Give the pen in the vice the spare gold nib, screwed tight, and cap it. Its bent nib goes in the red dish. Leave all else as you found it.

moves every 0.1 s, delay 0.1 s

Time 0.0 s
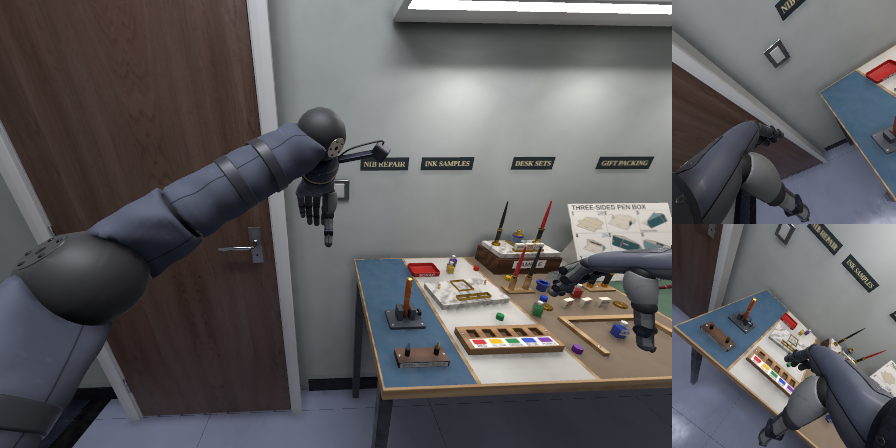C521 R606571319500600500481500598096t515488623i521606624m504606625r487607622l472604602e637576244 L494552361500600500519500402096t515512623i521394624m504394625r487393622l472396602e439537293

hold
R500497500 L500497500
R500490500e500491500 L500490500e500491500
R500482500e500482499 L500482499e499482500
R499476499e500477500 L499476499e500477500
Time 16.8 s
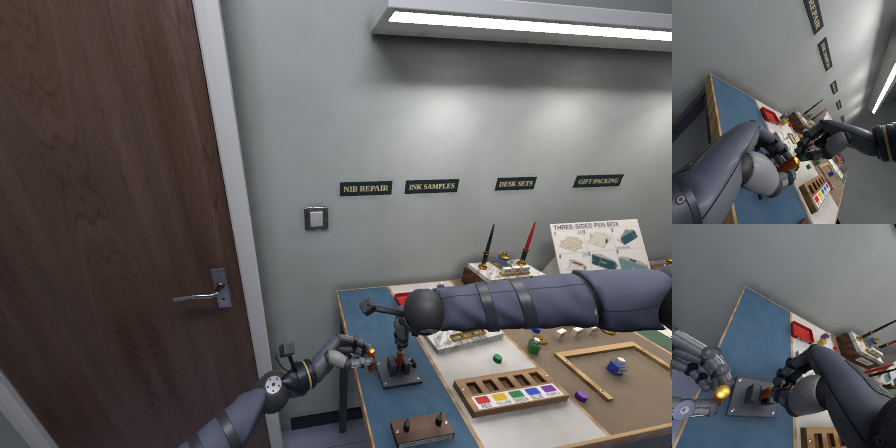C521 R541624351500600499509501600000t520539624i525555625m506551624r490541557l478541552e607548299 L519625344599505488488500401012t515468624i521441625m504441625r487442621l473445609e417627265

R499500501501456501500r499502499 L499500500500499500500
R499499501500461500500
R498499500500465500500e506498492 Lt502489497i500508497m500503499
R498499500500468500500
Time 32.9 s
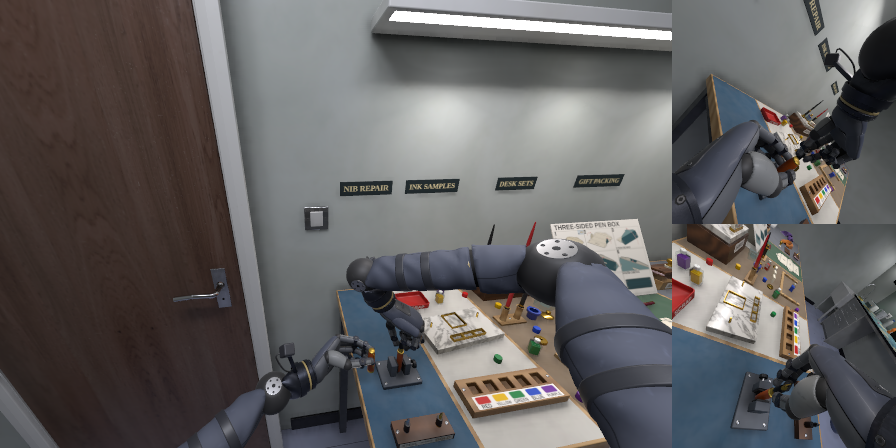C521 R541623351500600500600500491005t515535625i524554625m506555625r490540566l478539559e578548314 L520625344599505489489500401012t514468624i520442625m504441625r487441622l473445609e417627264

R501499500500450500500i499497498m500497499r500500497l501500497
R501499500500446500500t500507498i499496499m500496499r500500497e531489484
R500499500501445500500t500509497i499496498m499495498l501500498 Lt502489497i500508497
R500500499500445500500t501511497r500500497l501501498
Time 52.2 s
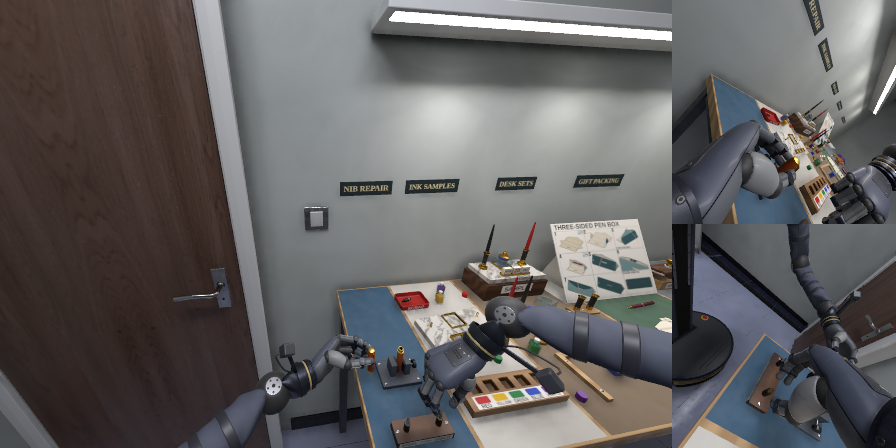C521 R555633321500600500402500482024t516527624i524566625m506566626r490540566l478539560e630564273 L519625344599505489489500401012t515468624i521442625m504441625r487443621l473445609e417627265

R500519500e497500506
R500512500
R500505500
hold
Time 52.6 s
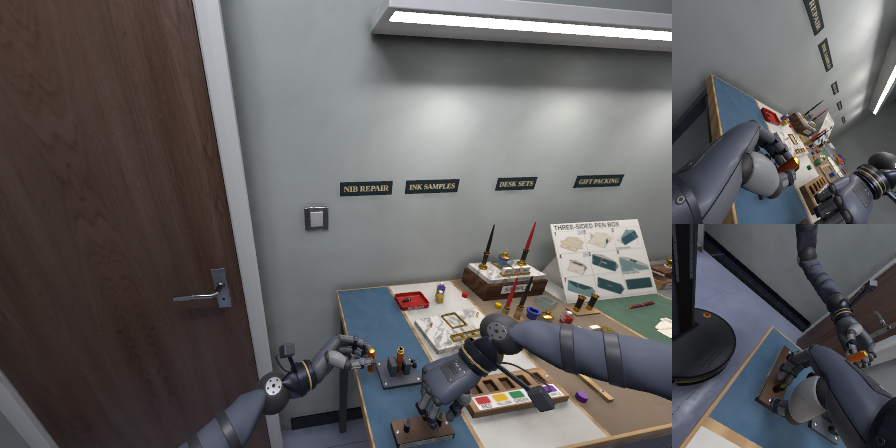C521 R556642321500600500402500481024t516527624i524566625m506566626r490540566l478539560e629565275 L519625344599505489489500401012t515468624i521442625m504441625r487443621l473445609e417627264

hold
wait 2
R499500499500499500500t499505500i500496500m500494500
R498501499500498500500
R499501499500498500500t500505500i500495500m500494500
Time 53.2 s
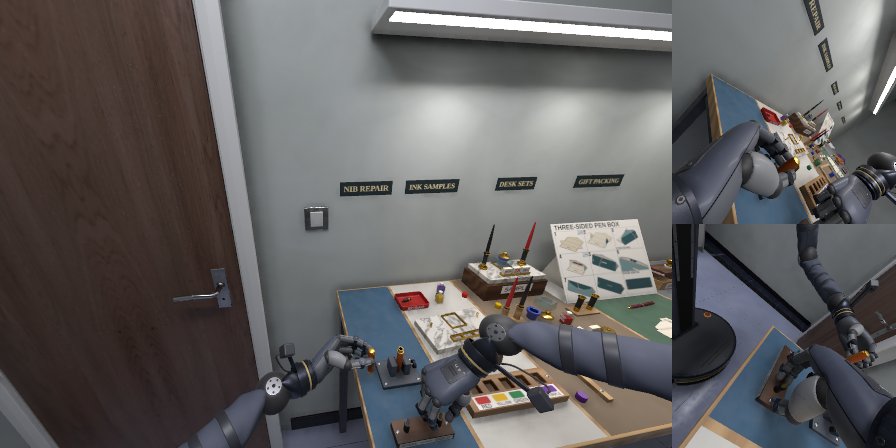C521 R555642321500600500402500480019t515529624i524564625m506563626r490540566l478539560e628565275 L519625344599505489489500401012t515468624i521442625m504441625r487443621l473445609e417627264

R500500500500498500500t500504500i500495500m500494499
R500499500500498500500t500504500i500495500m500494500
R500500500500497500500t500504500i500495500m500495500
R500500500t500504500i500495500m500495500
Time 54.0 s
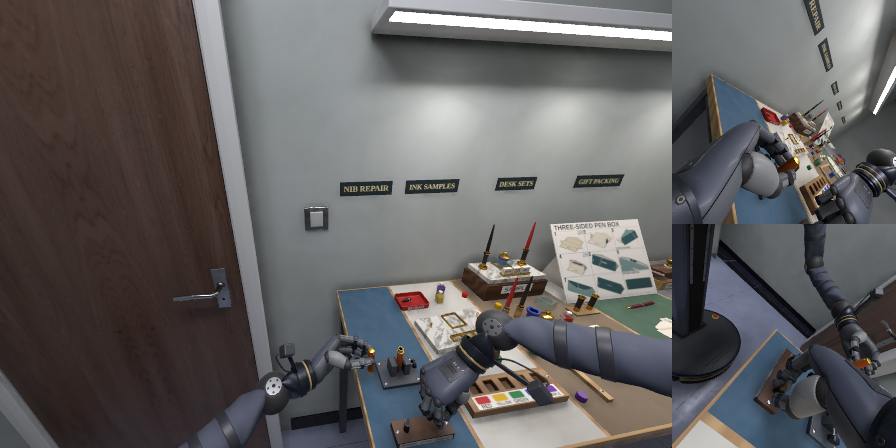C521 R555640321500600500404500472006t515533625i524553626m506555625r490540566l478539560e628565277 L519625344599505489489500401012t515468624i521442625m504441625r487443621l473445609e417627264

R498463503500486500500t501509498i499501499m500496499
R495460512500473500500i500498499m500496499r500500497l501500497e483485526
R490462522500461500500t500508498i499497499m500495498r500500497l501500497e468482545
R485472532500454499500t500509497i499496498m500494497r500500497e453483556
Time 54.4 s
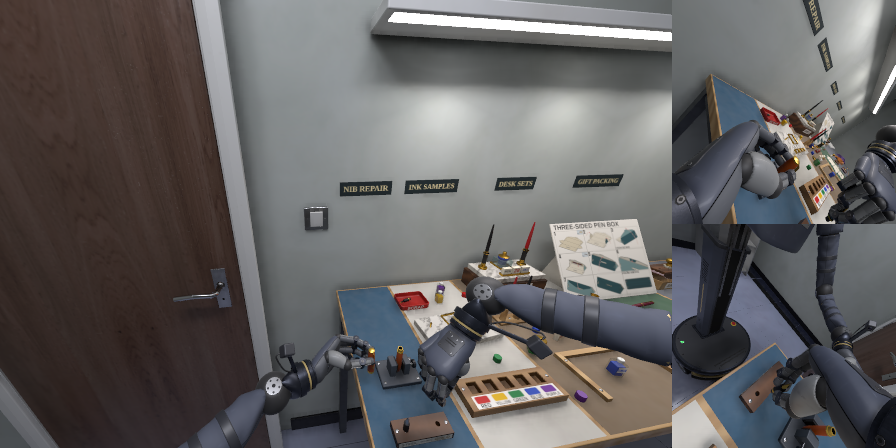C521 R554624324500600501417500444004t516536624i524555625m506555626r490540563l479539557e624561282 L519625344599505489489500401012t515468624i521442625m504441625r487443621l473445609e417627265

R482486537499450499500t500510497i499495498m499493497r500500497l500500498e442490558
R481495539499448499500t500511497r500500497l500500498e434496554
R481500538500449500500m499493497l500500498e432497545
R484502533500456500500r500501498l500501498
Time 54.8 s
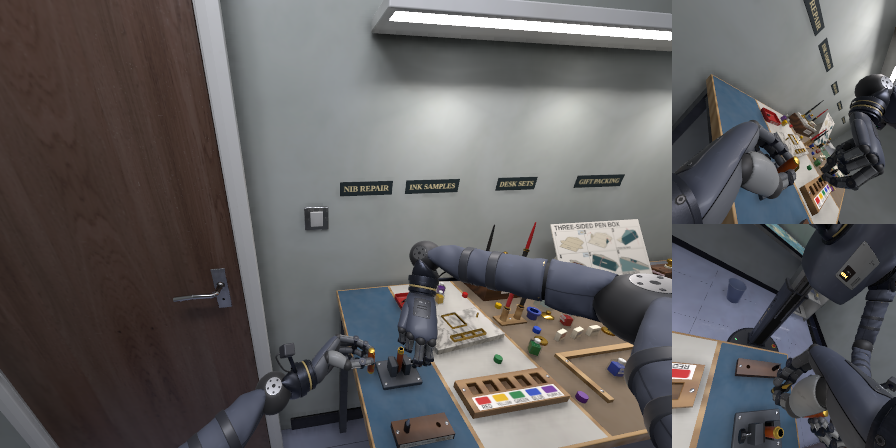C521 R547618340499600500477500403002t516537624i524554625m506554625r490540559l479539554e602556304 L520625344599505489489500401012t515468624i521442625m504441625r487443621l473445609e418627264

R487502527500464499500r500501498l500501498
R490502520501473499500
R494502514501481499500
R497501507501490500500t500508497r500501499l500501499
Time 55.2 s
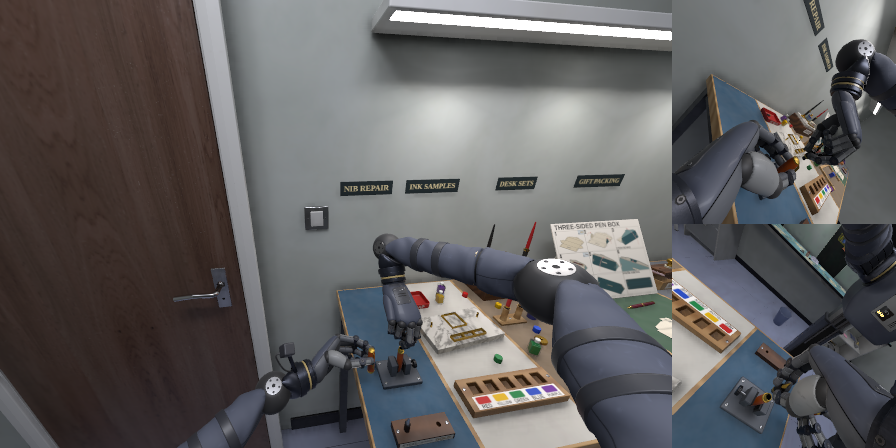C521 R541619350500600500525500403002t516537624i524555625m506554625r490540557l478540552e581557315 L520625344599505489489500401012t515468624i521442625m504441625r487443621l473445609e417626265

Rt499507498i499496499m500495498
R500500500r499502499
Rl500501500
Rt500508497
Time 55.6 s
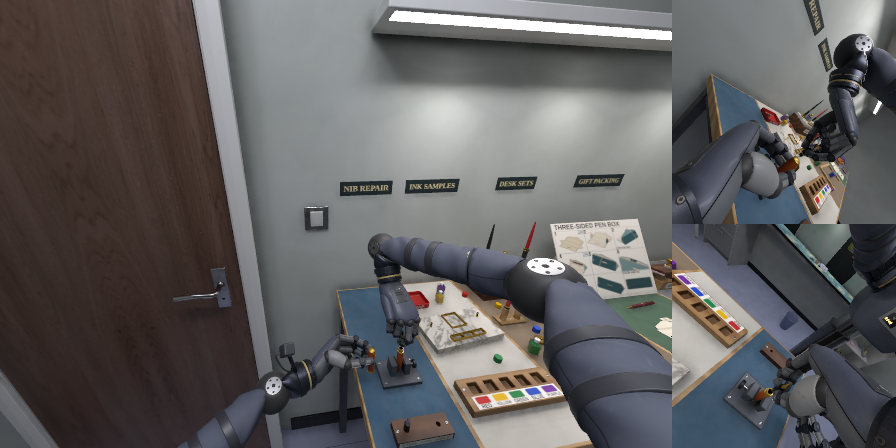C521 R541619352500600500530500405002t515536625i524554625m506554626r490542556l478541551e578557316 L519625344599505489489500401012t515468624i521442625m504441625r487443621l473445609e417626265

R500501500m500495497r500501500
R501503500
R501504500
R500504499
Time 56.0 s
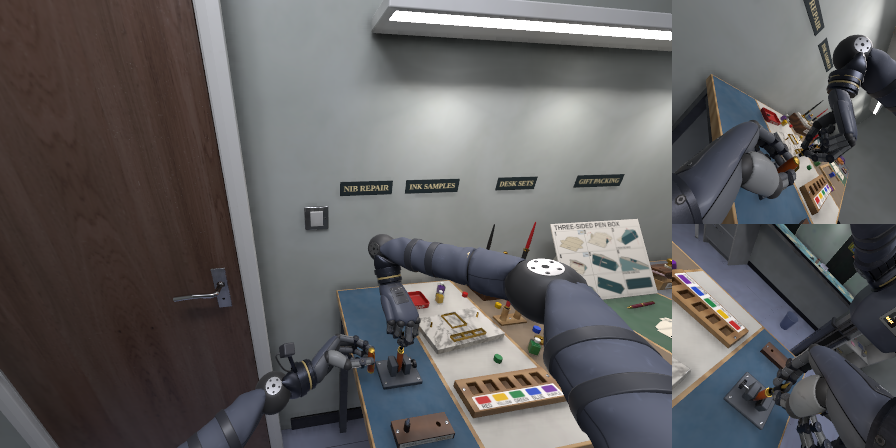C521 R541620352500600500530500405002t515536624i524554625m506554625r490543556l478542551e578557316 L520625344599505489489500401012t515468624i521442625m504441625r487443621l473445609e417627265

R500505499
R500506500
R500506500e498500501
R500505500500501500500
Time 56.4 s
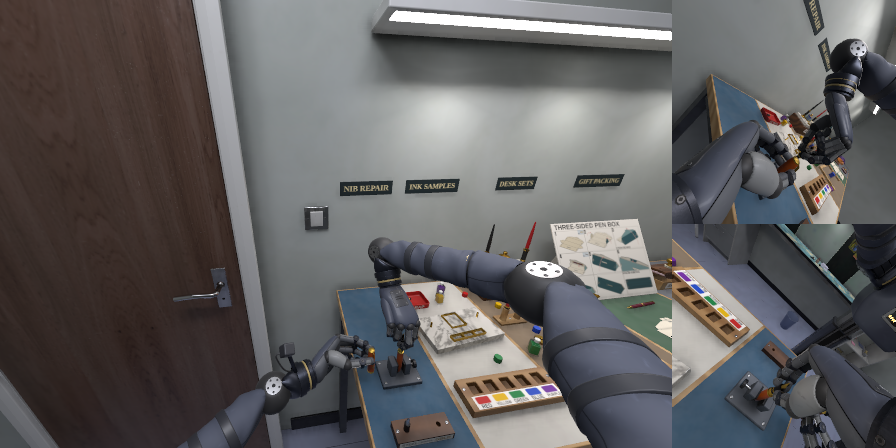C521 R541622351500600500530500405002t515536624i524554625m506554625r490543556l478542551e578558316 L520625344599505489489500401012t515468624i521442625m504441625r487443621l473445609e417627265

R500503500500505500500
R500501500500512500500t500509497m500494497
R500501500500528500500t500511497i498495498
R500501501500545500500t500512496m500493497e521505494
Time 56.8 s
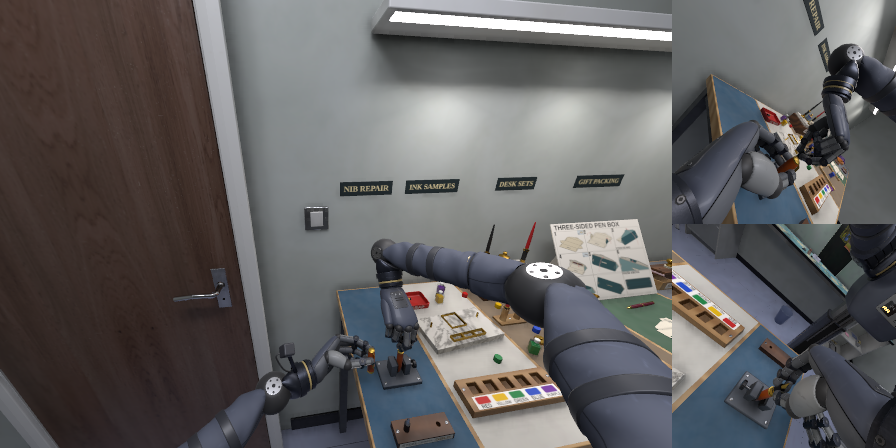C521 R541623352500600500517500401002t515536624i524554625m506553625r490543556l478542551e578559316 L520625344599505489489500401012t515468624i521442625m504441625r487443621l473445609e417627265

R501501500500552500500
R501501500500554500500e538501484
R501501500500554500500
R501501500500554500500e544496474
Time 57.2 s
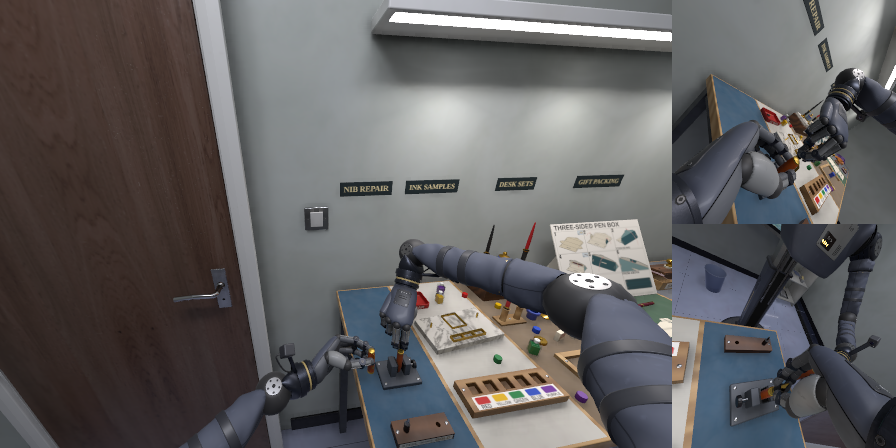C521 R541623352501600500443500418002t516537624i524555625m506554625r490543556l478542551e590561311 L520625344599505489489500401012t515468624i521442625m504441625r487443621l473445609e418627264

R501501500500554501500
R501501500500554501500e541494468
R501501499500553500500
R501502499500551500500
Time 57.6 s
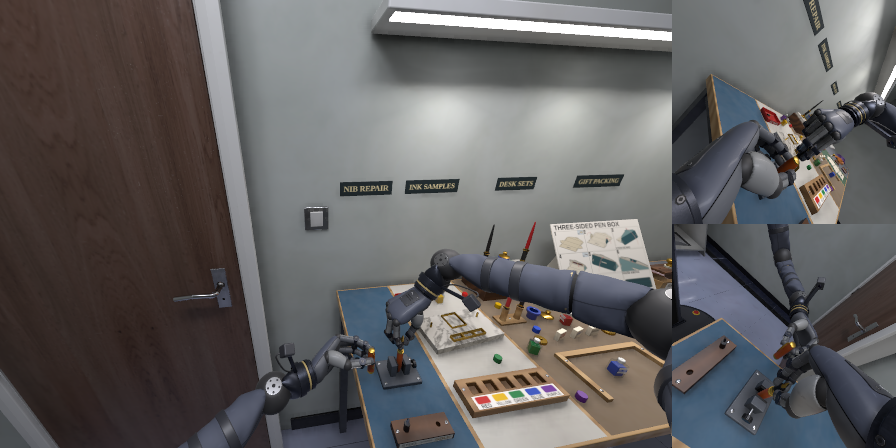C521 R541623352500600500401500484002t516537624i524555625m506554625r490543556l478542551e608559300 L519625344599505489489500401012t515468624i521442625m504441625r487443621l473445609e417627265

R500501499500544500500e520488477
R500501499500537500500
R500502500500533500500
R500502499500532500500
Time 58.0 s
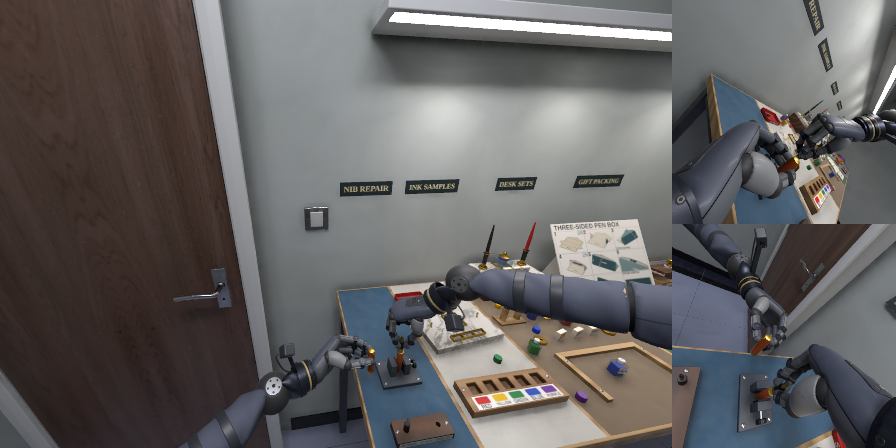C521 R541623351500600500411500545002t516537624i524555625m506553625r490543556l478542551e618554290 L519625344599505489489500401012t515468624i521442625m504441625r487443621l473445609e418627265

R500502499500531500500e503495495
R500502499500530500500e502505498
R500502499500531500500e503514500
R499502499499536499500e498520507
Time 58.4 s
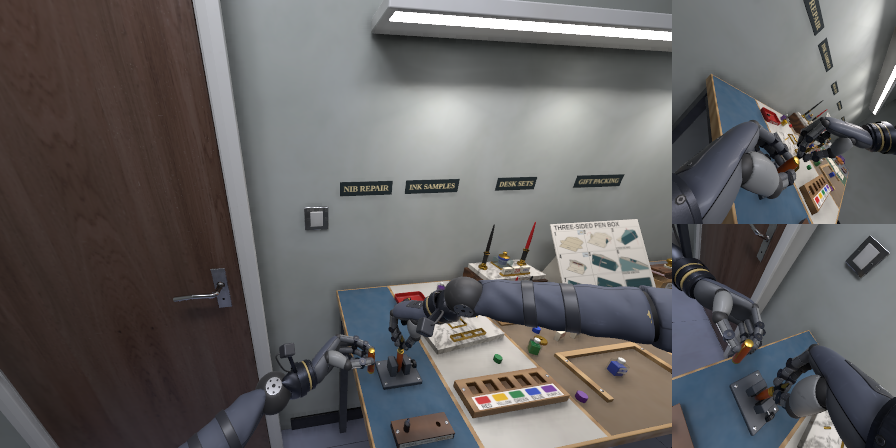C521 R541623351500600500440500580002t516537624i524555625m506553625r490543556l478542551e619551287 L520625344599505489489500401012t515468624i521442625m504441625r487443621l473445609e417627265

R499501500499541499500e493518513
R499501500500546500500
R499502500500551500500
R499501500500553500500e465496533
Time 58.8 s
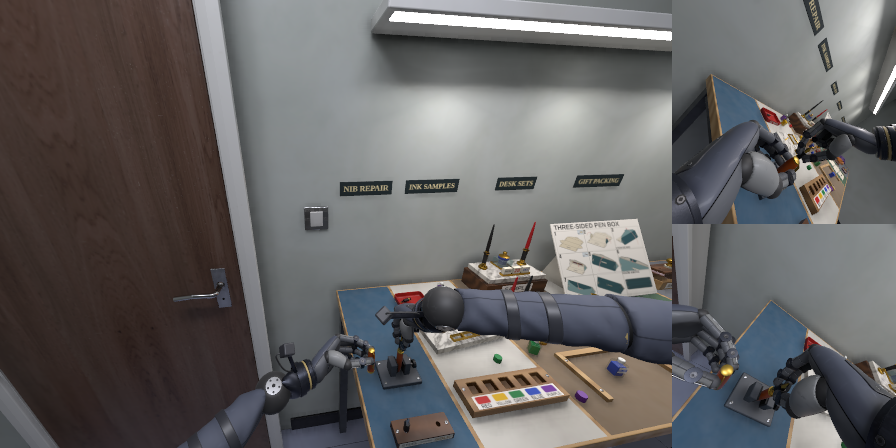C521 R541623351499600500499500600002t516537624i524555625m506553625r490543556l478542551e616558292 L519625344599505489489500401012t515468624i521442625m504441625r487443621l473445609e417627265

R499501500500554499500t499511497m499493496e459493534
R499501500499554499500e455494532
R499501501499554499500
R499502500499554499500e458499523
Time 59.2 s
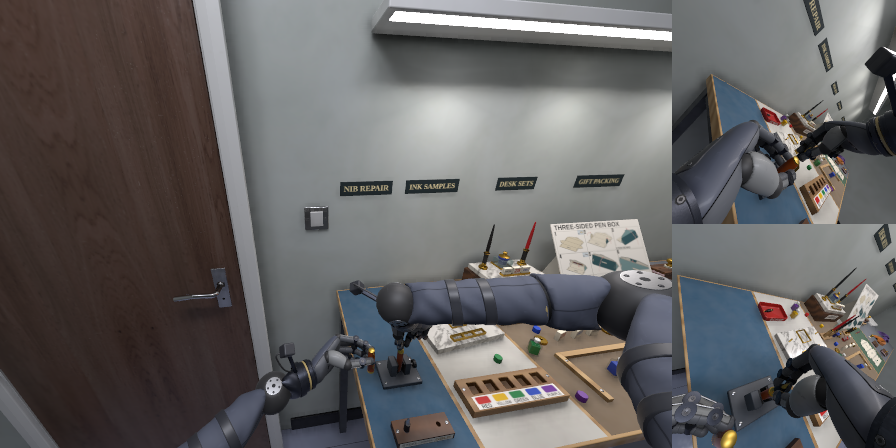C521 R541623351499600500571500570002t515537624i524554625m505553625r490543556l478542551e600556306 L520625344599505489489500401012t515468624i521442625m504441625r487443621l473445609e418627265

R499502500499554500500e457485518
R500502500499553500500e460479513
R500501500499553499500e465483509
R499501500499540499500e474490506
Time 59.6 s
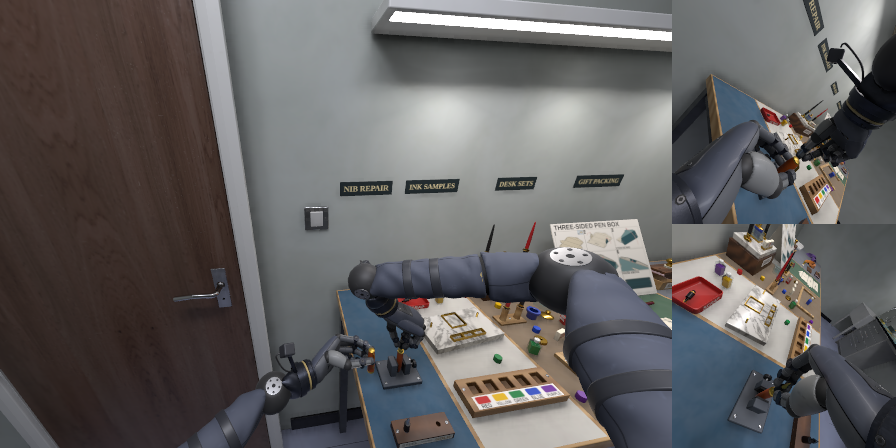C521 R541623351499600500600501498002t515537624i523554625m505553624r490543556l478542551e583551314 L520625344599505489489500401012t515468624i521442625m504441625r487443621l473445609e418627265

R499501500500519500500
hold
hold
hold
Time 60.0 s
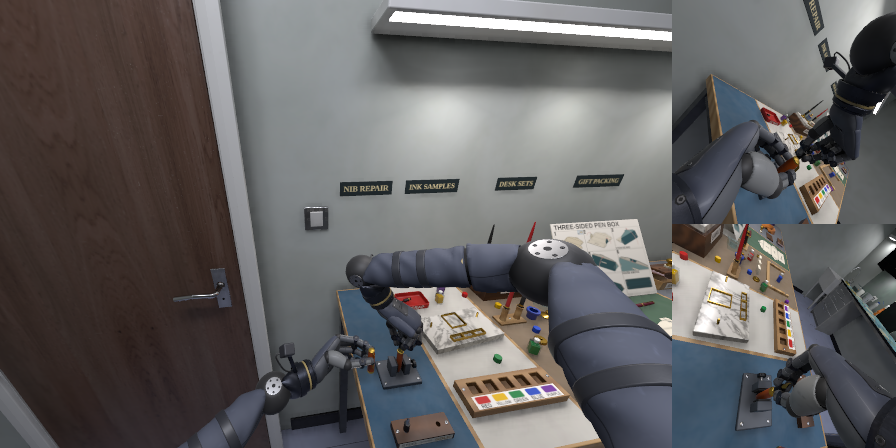C521 R541623351500600501596500471002t515537624i524555625m505553625r490543556l478542551e576549315 L519625344599505489489500401012t515468624i521442625m504441625r487443621l473445609e417627265

R500501500499499500500t500505498i499497499m500496498
Rt500499500i500501500m500501500
R500501500499498500500t500498500i500502500m500502500
Rt500497500i500503500m500503500
R500501500500497500500t500496500i500504500m500504500
R500500500500494500500t500494500i500508500m500509501r500499502l500499502
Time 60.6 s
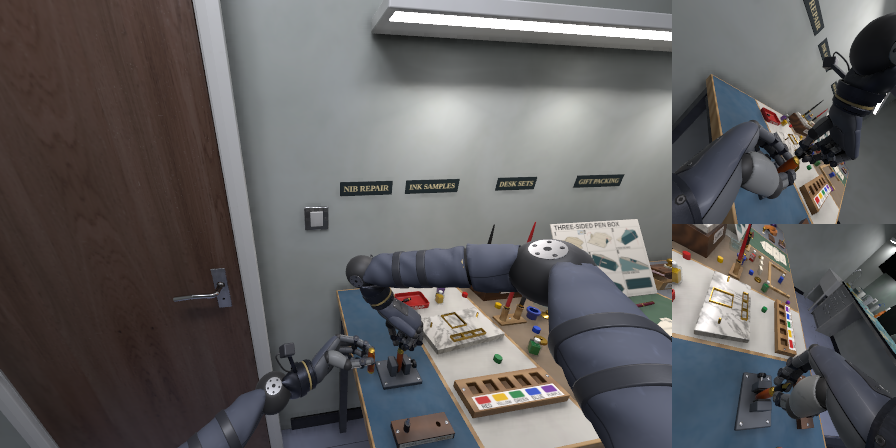C521 R541623351500600500596500473006t515535624i524557625m505555624r490543556l478542551e576549315 L520625344599505489489500401012t515468624i521442625m504441625r487443621l473445609e417627265

R500500500500484500500t500496500m501510501r500497504
R500500500500472500500i500504500m501506500r500498506l501498505
R500499499500459500500r500499503l501499503e515487492
R500499499500450500500m500499500r500500502l500500503
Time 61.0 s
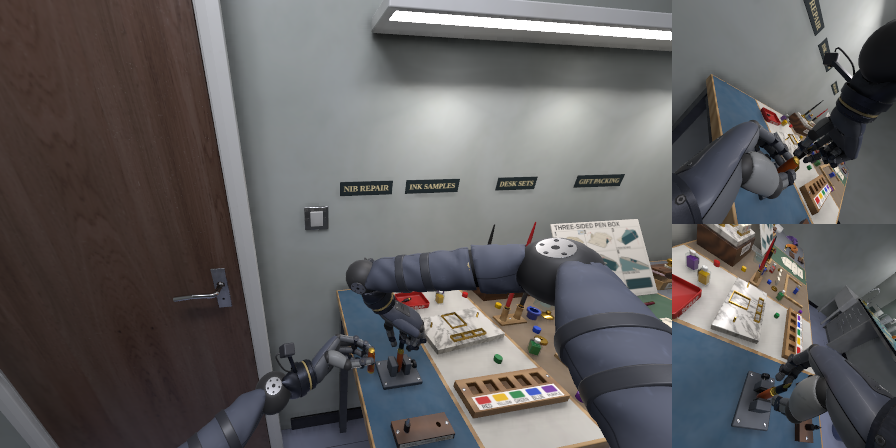C521 R541624351500600500600500497020t514530624i524564625m506565625r490540560l478541554e579547314 L520625344599505489489500401012t515468624i521442625m504441625r487443621l473445609e417627264

R500499499500445500500r500500502l500500502
R500500500500445500500
R500500500500445500500r500500502l500500502
R500500499500445500500r500500502e548512473
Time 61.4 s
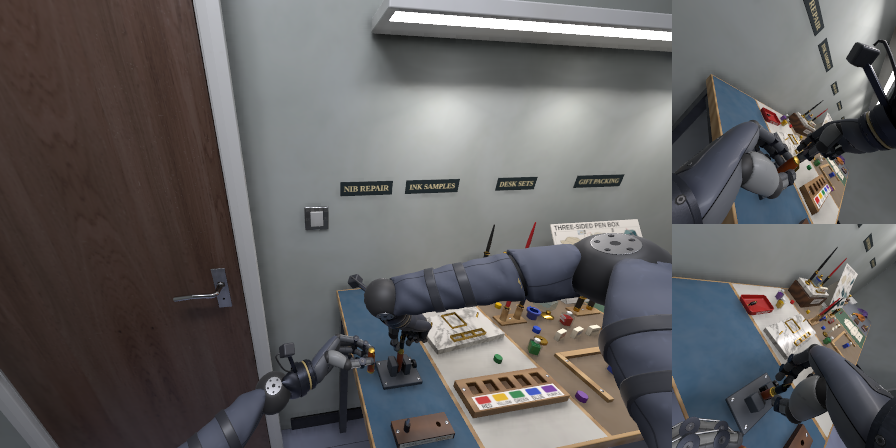C521 R541623351500600500572500569019t515529624i524564625m506564625r490540563l478540557e592544307 L520625344599505489489500401012t515468624i521442625m504441625r487443621l473445609e417627265

R500500499500444500500r500500502l501500501e552523468
R501500500500445500500r500500502
R502500501500451501500
R501500500500456501500l500499501e521503478
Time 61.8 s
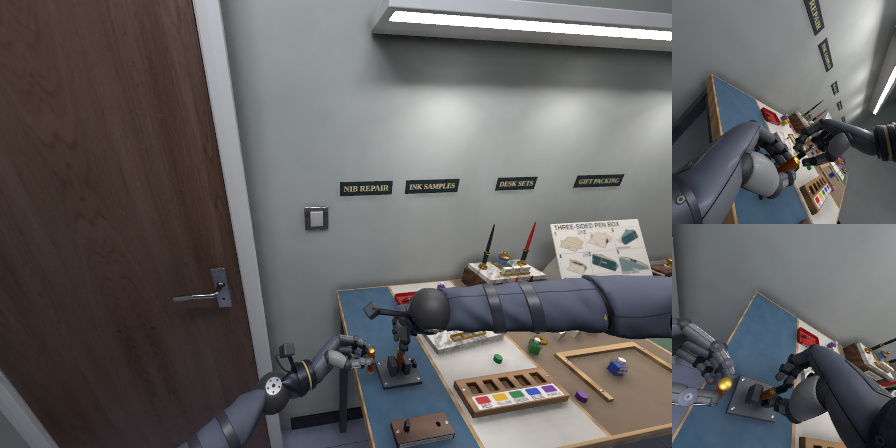C521 R541623351501600499497501600019t515529624i524564625m506564625r490540565l479540559e612550295 L519625344599505489489500401012t515468624i521442625m504441625r487443621l473445609e417627265

R500500500500460501500
R500500501500465501500
R501500501500469500500
R501500501500470500500
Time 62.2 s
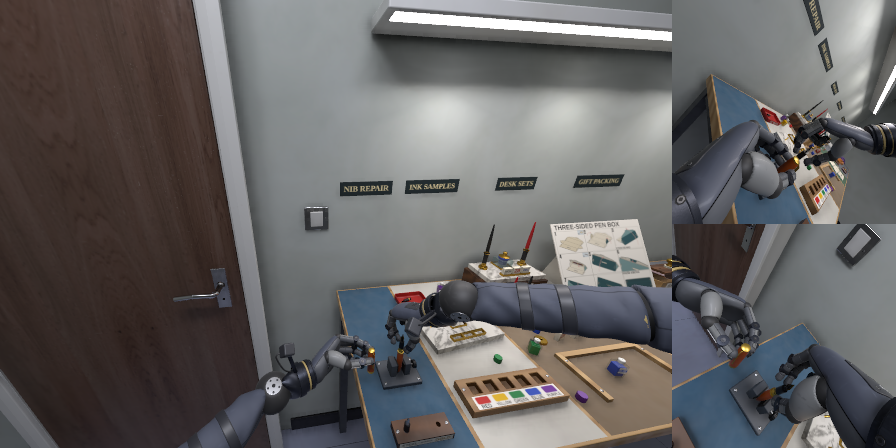C521 R541624351500600499441501581019t515529624i524564625m506564625r490540566l478539560e619551288 L520625344599505489489500401012t515468624i521442625m504441625r487443621l473445609e418627265

R501500501500468500500
R500500501500467500500
R500500500500466500500
R500500499500463500500
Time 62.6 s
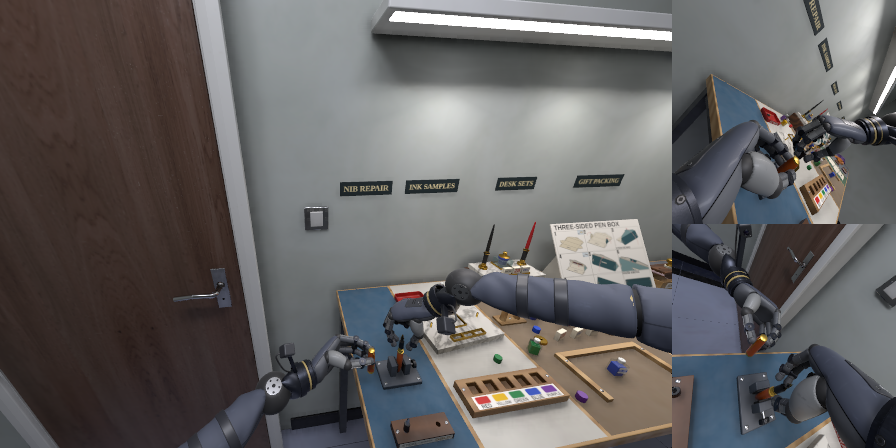C521 R541624351501600500411501546019t515529624i524564625m506564625r490540566l478539560e618555289 L520625344599505489489500401012t515468624i521442625m504441625r487443621l473445609e417627265

R500500499500457501500
R499500500500452501500e475510526
R499500500500448500500
R499500500501445500500e461503531
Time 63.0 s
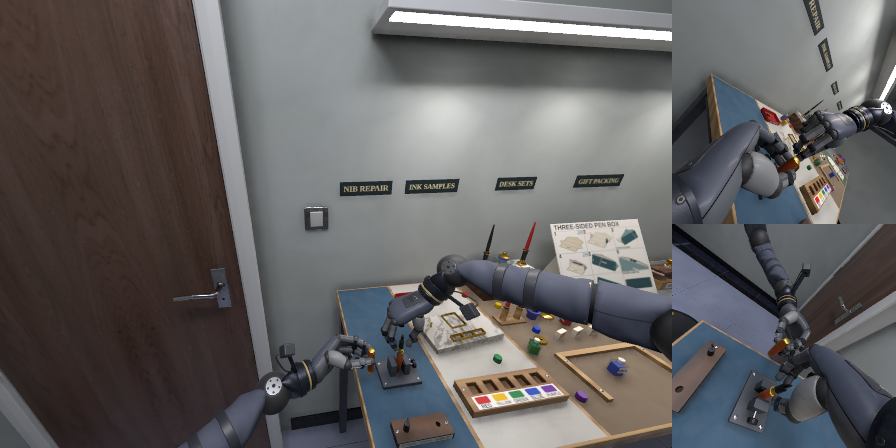C521 R541624351500600500401500485019t515529624i524564625m506564625r490540566l478539560e611560297 L519625344599505489489500401012t515468624i521442625m504441625r487443621l473445609e417627265

R500500500500444500500
R500500500500444499500
R500500500500444499500e455498522
R500500500501444499500
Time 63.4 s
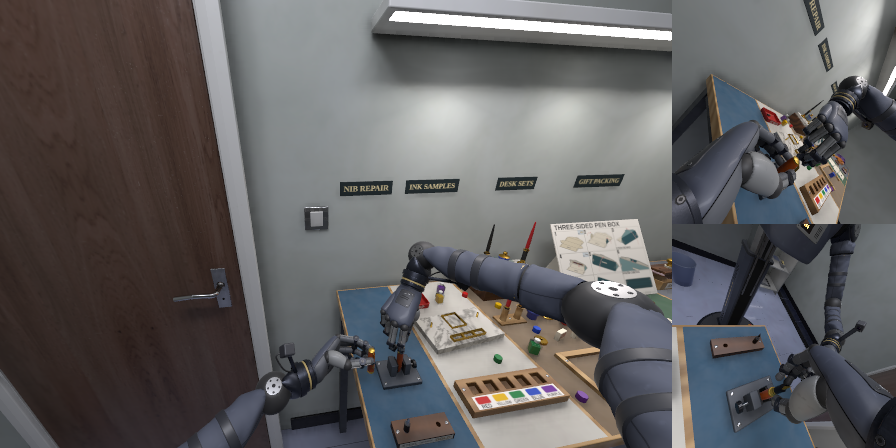C521 R541623351499600500444499417019t515529624i524564625m506564625r490540566l478539560e594563310 L520625344599505489489500401012t515468624i521442625m504441625r487443621l473445609e417627264

R501499500501444498500
R501500500501449498500e473492509
R501500501501470499500
R501499501500490499500
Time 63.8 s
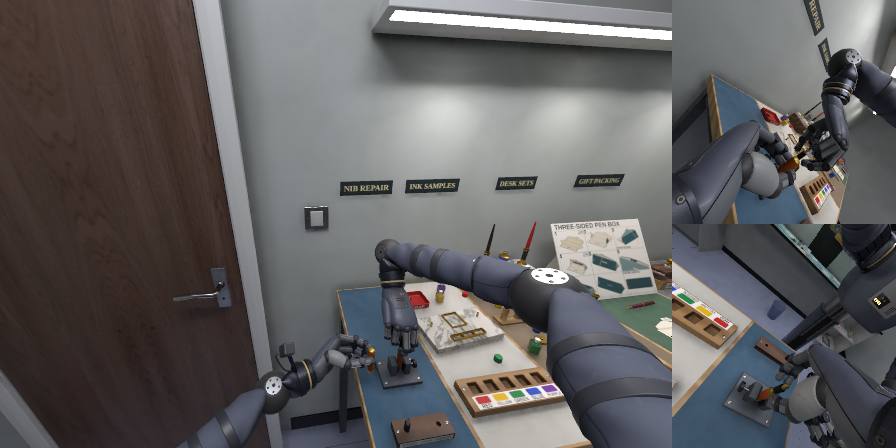C521 R541623351499600500521500402019t515529624i524564625m506564625r490540566l478539560e579560316 L520624344599505489489500401012t515468624i521442625m504441625r487443621l473445609e417626265

R502500500500498499500
hold
R500500500
Rt500505500i500495500m501495500
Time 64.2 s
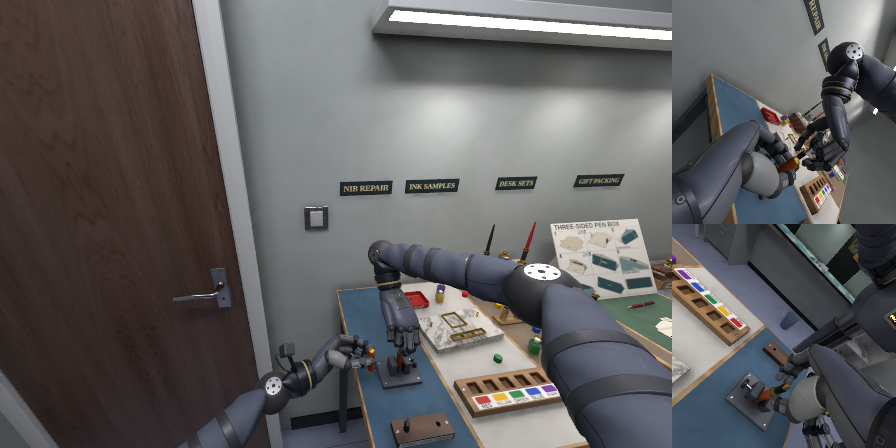C521 R541623351500600499531500405019t515529624i524564625m506564625r490540566l478539560e578559316 L519625344599505489489500401012t515468624i521442625m504441625r487443621l473445609e417627265

hold
R500500500500501500500t500505500i500495500m500495500
R500500500500502500500t500505500i500495500m500495500 Lt500489497r501502499
Rt500505500i500495500m500495500
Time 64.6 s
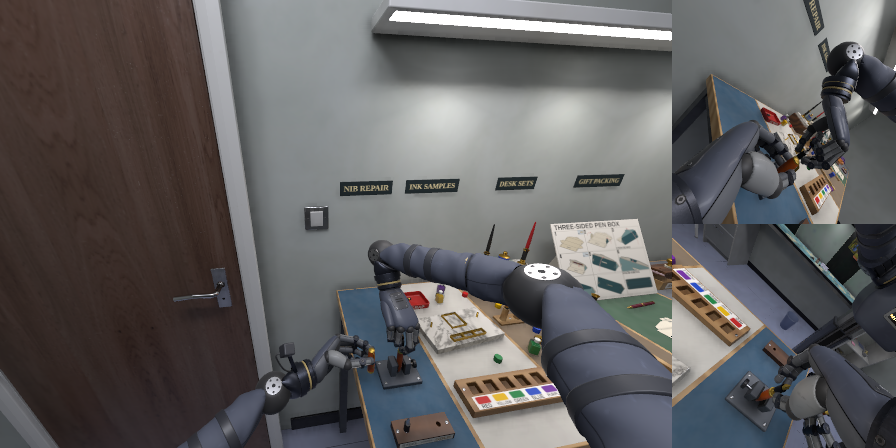C521 R541623351500600500530500405010t515534624i524559625m507559625r490540566l478539560e578559316 L520625344599505489489500401012t515468624i521442625m504441625r487443621l473445609e417627265

R500500500500502500500t501500500i500495500m500495500
R500500499500503500500i500494500m500499500
R500500499500503500500t501505498i499498499m500498498
R500500500500506500500t501512497i499498499m499496498r500500498l501500498
